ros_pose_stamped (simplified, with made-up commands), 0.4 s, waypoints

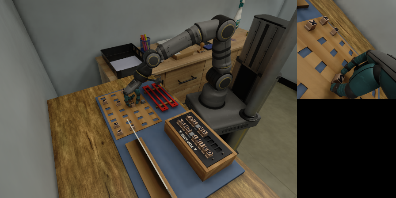R 527 42 41, 0 0 -100, 98 19 0, 10, tips 19 20 105, 17 58 106, 5 28 69. Base. Camera 601 609 550, -19 -73 -65, -96 27 -1
pose: {position: {x: 0.5266, y: 0.0422, z: 0.0411}, orientation: {x: -0.635, y: -0.772, z: -0.002, w: 0.000}}
gripper: {position: 0.0104}
thumb: {thumb_x: 0.0192, thumb_y: 0.0201, thumb_z: 0.1050}
index: {index_x: 0.0175, index_y: 0.0581, index_z: 0.1059}
middle: {middle_x: 0.0045, middle_y: 0.0281, middle_z: 0.0691}
base: {forward: 0.0000, left: 0.0000, turn_left: 0.000}

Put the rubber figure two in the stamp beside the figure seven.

pose: {position: {x: 0.5267, y: 0.0421, z: 0.0403}, orientation: {x: -0.636, y: -0.772, z: -0.002, w: 0.000}}
gripper: {position: 0.0014}
thumb: {thumb_x: 0.0192, thumb_y: 0.0261, thumb_z: 0.1050}
index: {index_x: 0.0175, index_y: 0.0511, index_z: 0.1049}
middle: {middle_x: 0.0045, middle_y: 0.0282, middle_z: 0.0691}
